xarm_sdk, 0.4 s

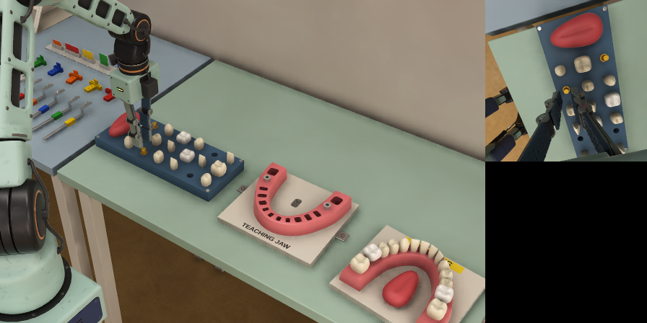R 522 207 81, 1 0 -100, 100 1 1, 19. Base. Camera -326 -671 1002, 63 44 -64, 58 -81 1
arm.set_servo_cartesian([522.2, 207.3, 80.6, 179.7, -0.2, 90.4])
arm.set_gripper_position(117)
base.move(0.0, 0.0, 0.0)

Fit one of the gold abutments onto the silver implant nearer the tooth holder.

arm.set_servo_cartesian([521.9, 207.7, 56.7, 179.7, -0.2, 90.3])
base.move(-0.1, 0.2, 0.0)
